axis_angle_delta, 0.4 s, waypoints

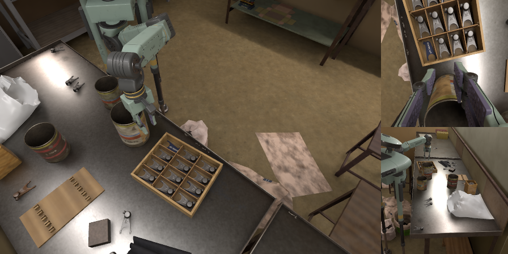R 799 152 205, 9 9 -99, 60 -80 -2, 33. Base. Camera 1266 256 840, -57 6 -82, 11 99 -1

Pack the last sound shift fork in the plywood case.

position: -6.3 -6.8 3.3; rotation: -0.06 0.09 -0.99 11.6
base: 0.0 0.0 0.0
